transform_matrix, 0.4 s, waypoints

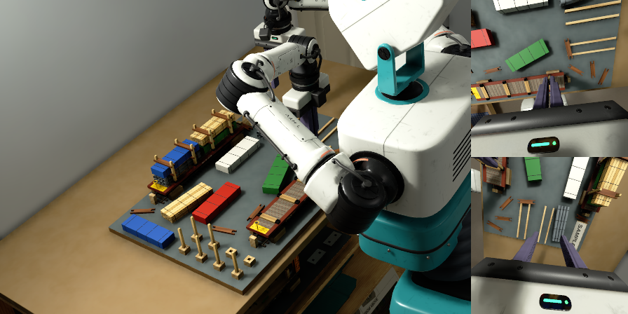R 531 -271 147, 0 0 -100, 100 3 0, 59. L 369 -118 107, 1 0 -100, -6 -100 0, 5. Base. Camera -486 1152 1203, 53 -61 -58, -81 -56 -15
right matrix: -0.031 1.000 0.001 0.531 1.000 0.031 0.002 -0.271 0.002 0.001 -1.000 0.147; gripper: 0.059
left matrix: 0.998 -0.061 0.007 0.369 -0.061 -0.998 -0.001 -0.118 0.007 0.000 -1.000 0.107; gripper: 0.005
base: 0.000 0.000 0.000

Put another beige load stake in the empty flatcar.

left matrix: 0.998 -0.060 0.008 0.369 -0.060 -0.998 -0.002 -0.118 0.008 0.001 -1.000 0.107; gripper: 0.018
